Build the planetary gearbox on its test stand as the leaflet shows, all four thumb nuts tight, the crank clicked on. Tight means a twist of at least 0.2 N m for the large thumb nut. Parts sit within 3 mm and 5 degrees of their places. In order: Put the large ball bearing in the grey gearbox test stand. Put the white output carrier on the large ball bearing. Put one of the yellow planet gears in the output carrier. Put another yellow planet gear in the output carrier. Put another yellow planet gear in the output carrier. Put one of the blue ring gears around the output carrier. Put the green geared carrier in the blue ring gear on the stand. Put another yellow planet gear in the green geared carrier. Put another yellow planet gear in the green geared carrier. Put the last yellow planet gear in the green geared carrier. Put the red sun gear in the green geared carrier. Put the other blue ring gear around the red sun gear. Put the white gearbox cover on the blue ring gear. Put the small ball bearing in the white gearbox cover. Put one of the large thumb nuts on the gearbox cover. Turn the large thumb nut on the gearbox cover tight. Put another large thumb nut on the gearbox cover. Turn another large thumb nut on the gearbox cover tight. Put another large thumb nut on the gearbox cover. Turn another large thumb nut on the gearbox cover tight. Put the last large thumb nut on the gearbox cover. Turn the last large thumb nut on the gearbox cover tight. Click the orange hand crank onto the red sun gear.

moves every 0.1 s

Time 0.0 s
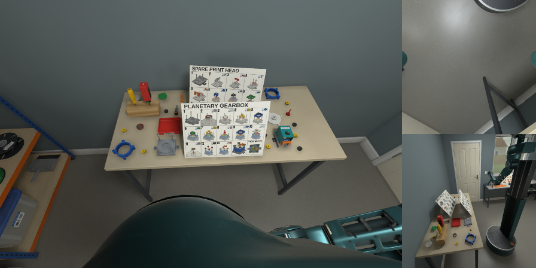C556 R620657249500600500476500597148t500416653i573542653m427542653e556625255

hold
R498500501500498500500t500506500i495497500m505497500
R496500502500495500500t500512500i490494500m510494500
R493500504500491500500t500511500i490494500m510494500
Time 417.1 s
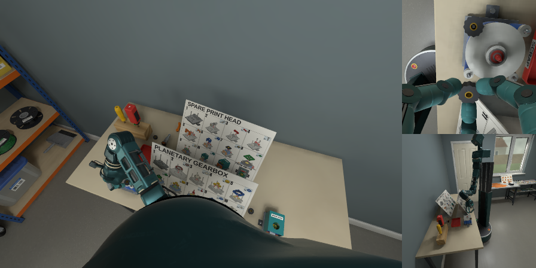C556 R425681314500600500569500572020t500481652i516509651m484509652e476638276

hold
hold
hold
R500507500499500500500
R500513500
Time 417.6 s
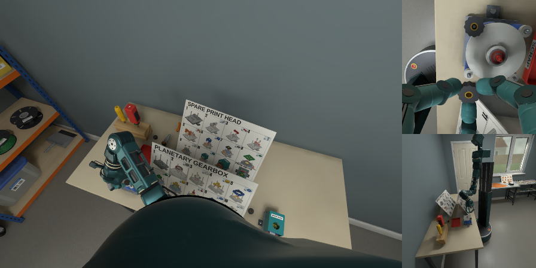C556 R425682314500600500569500572020t500481652i516509651m484509652e476638276

R500515500
R500512500
R501510500
R501508500
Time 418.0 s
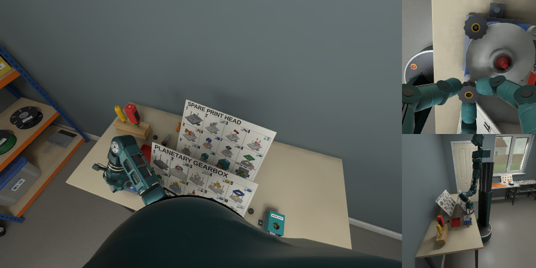C556 R425687314500600499569501573020t500481652i516509651m484509652e477638275

hold
R500501500
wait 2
R500501500
R499502500
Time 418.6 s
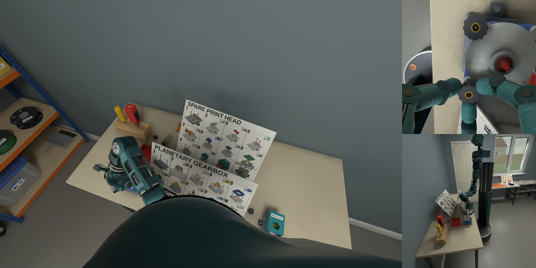C556 R425688314500600499569501572020t500481652i516509651m484509652e477638275

R500503500499500500500
R500503500
R500503501
hold
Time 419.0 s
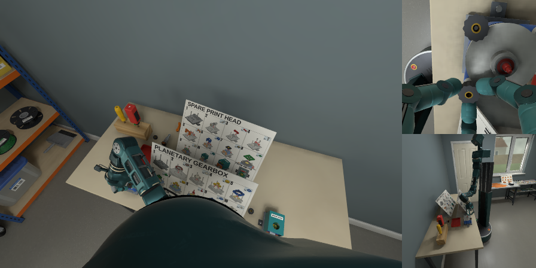C556 R425690314500600498569501573020t500481652i516509652m484509652e477638275

R500501500
hold
hold
R500500500501500500500
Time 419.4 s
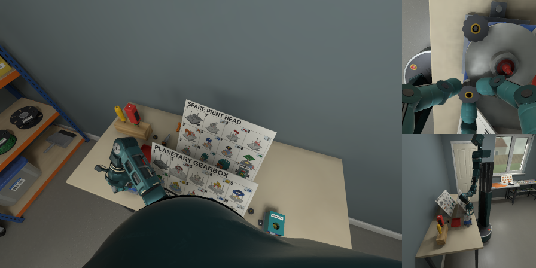C556 R425690314500600498569501572020t500481652i516509652m484509652e477638275

R500501500502502500500
R500501500501516500500
R500501500500532500500
R500501500500541500500
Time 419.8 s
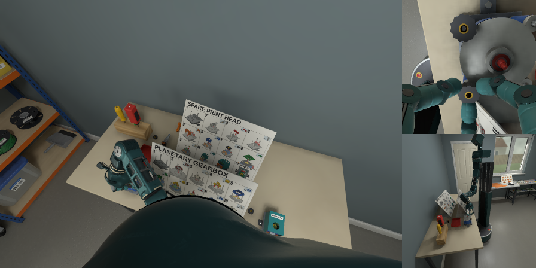C556 R425690314500600500583500555020t500481652i516509652m484509652e479640272

R500501500500542500500
R500501499500542500500
R500501500501539500500
R500500500501525500500
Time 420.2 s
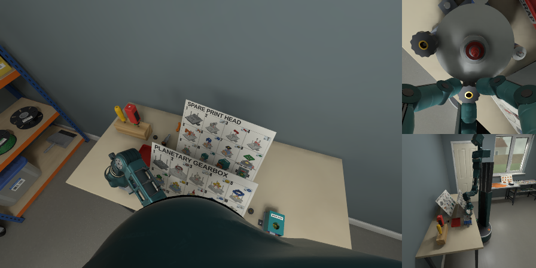C556 R425690314500600500600500499020t500481652i516509652m484509652e484643264

hold
hold
hold
R500501500500500500500t500506497i493496497m508495496
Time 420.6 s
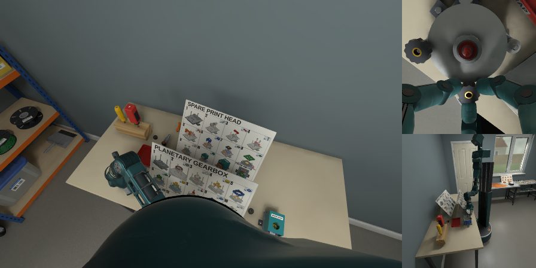C556 R425690314500600500600500490021t500481652i516509652m484509652e484644263

Rt500499500i500500501m501500500
Ri501500500m499500500
Rt500499500i501501500m499501500
R499501500t500498500i502501499m498501500
Rt500497500i502501500m498501500
Rt500491500i509505500m491505500
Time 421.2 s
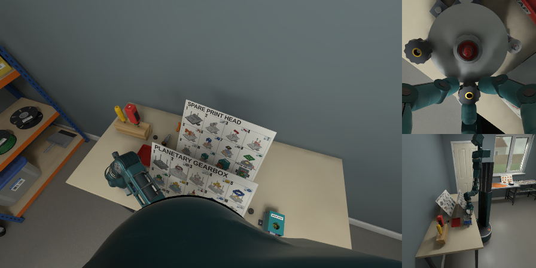C556 R425690314500600500600500490026t500479652i518511652m482511652e484644263

Rt500486500i513507500m487507500
Rt500482500i516509500m484509500
Rt500482500i516509500m484509500
Rt500487500i512507500m488507500
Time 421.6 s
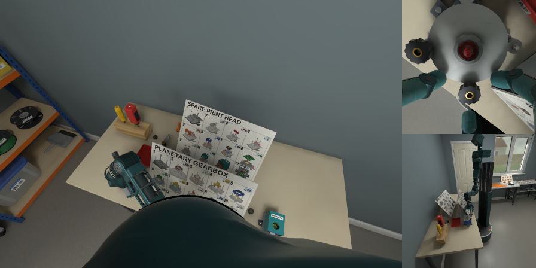C556 R425690314500600500600500490063t500459652i534520652m466520652e484644263

hold
Ri504502500m496502500
hold
R499500498
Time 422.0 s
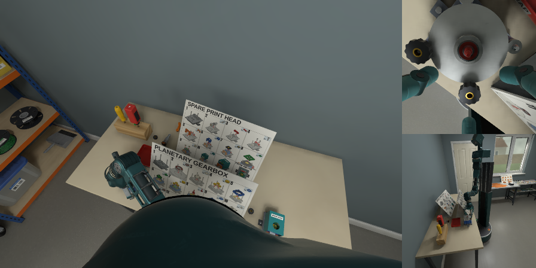C556 R425690314500600500600500490079t500452652i541524652m459524652e484644263

R498500496
R496500493
R494499492
R493499492
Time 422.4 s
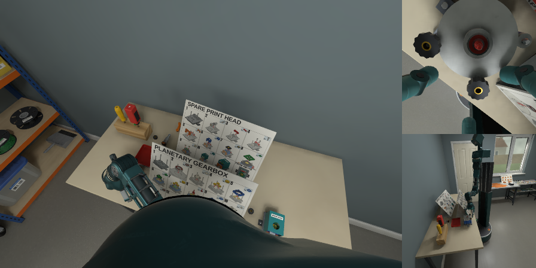C556 R423690311500600500600500490079t500452652i541524652m459524652e484644262

R494500493
R496501494
hold
R500500499
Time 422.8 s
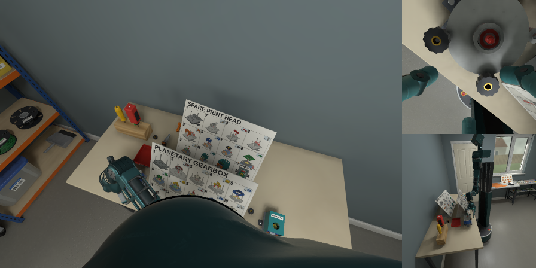C556 R422690309500600500600500490079t500452652i541524652m459524652e484644261

hold
hold
R486500499
R475499499
R489499498
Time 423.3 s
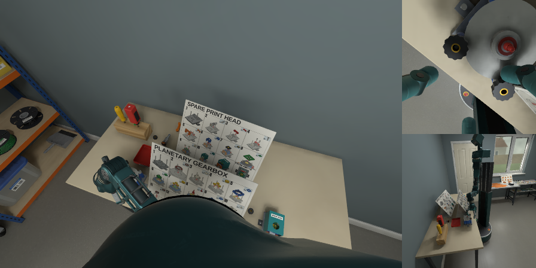C556 R415690309500600500600500490080t500452652i542525652m459524652e481643262

R512500496
R521500487
R517500478
R504500473i496498500
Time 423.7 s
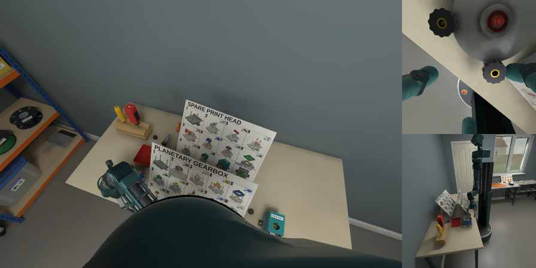C556 R422690303500600500600500491083t500452652i546527652m459524652e485645257

R489500475i493496500
R477500486
R472500499i495497500
R477500513i499500500
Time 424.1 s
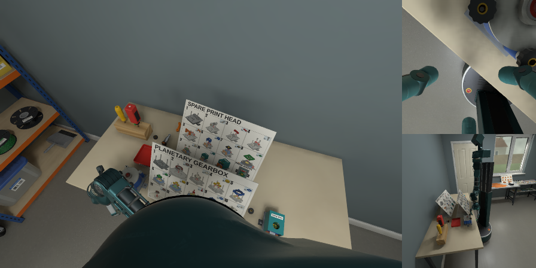C556 R415690299500600500600500490078t500452652i540523652m459524652e483645258

R487500522i501501500
R502500525
R513499521
R521500511
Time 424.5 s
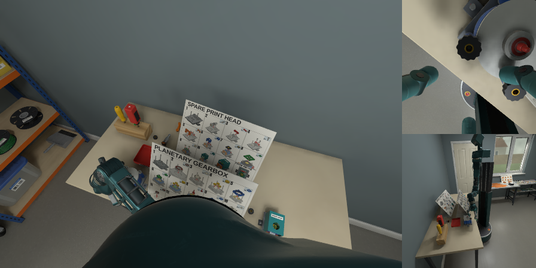C556 R414690309500600500600500490079t500452652i541524652m459524652e479643263

R524500501
R522500488
R516501477
R503500472
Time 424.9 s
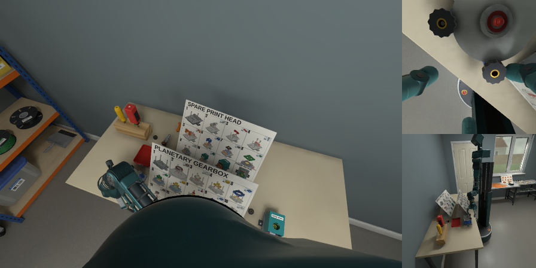C556 R422690305500600500600500491083t500452652i547527653m459524652e486645257

R489500475i494497500
R477500486i494496499
R472501498
R477500512i499499500
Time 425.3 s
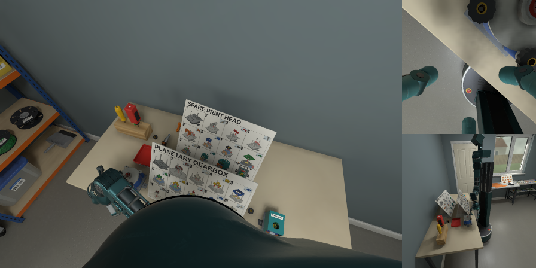C556 R415690299500600500600500490079t500452652i541523652m459524652e483645258

R487500522i501500500
R501500525
R512499521i501501500
R522499511
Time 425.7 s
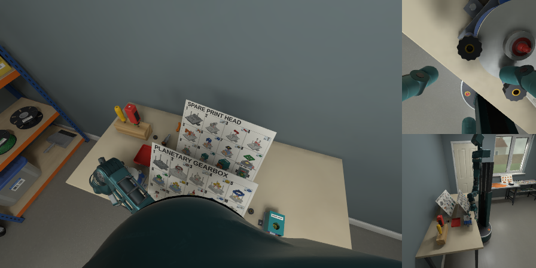C556 R413690308500600500600500490079t500452652i541524652m459524652e479643262

R525500501
R522501488
R515501477
R501500473i497498500
